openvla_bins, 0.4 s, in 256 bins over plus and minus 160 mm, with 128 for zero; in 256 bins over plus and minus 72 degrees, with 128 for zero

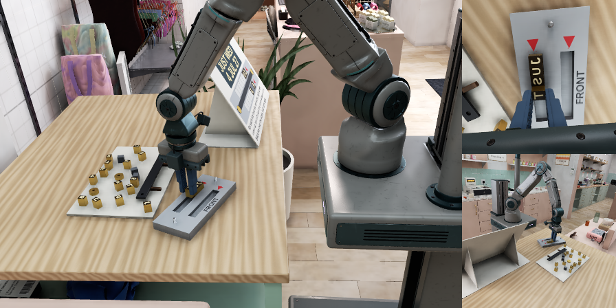R -103 81 1040, 6 87 49, 88 18 -44, 17. Base. Camera 629, -6 -87 -49

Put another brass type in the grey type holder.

128 134 132 128 128 128 23 128 128 128
